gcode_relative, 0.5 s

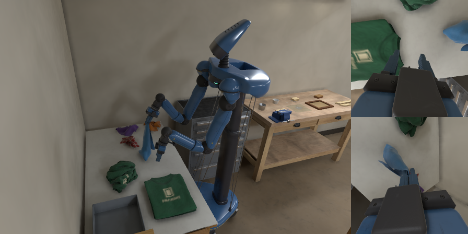R 558 -129 314, 49 9 -87, 87 -3 49, 6. L 519 134 172, 25 -7 -97, -21 -98 2, 54. Base. Camera 752 1410 1206, -23 -85 -48, -97 25 3

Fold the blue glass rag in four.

T1 G91 G1 X0.0 Y0.0 Z0.0 A0.0 B0.0 C0.0 S4.2
T2 G91 G1 X-40.6 Y-38.2 Z-7.6 A-2.1 B-13.5 C-10.0 S49.6
